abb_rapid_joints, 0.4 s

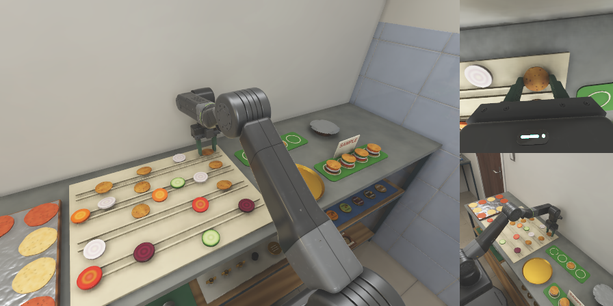R joints -2 67 33 0 85 2, 766 -45 28, -9 0 -100, -1 -100 0, 54. Torso joints 411. Base. Camera 46 276 601, 69 -41 -60, -49 -87 3
MoveAbsJ [-1.6,67.1,33.1,-0.1,84.9,2.0], vmax, fine, tool0;
g_MoveTo 54.2;
Set_torso [410.9];
Set_base [0.0,0.0,0.0];

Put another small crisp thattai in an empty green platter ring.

MoveAbsJ [-0.5,64.2,34.1,-0.2,85.6,0.9], vmax, fine, tool0;
g_MoveTo 53.1;
Set_base [0.0,-0.1,0.0];
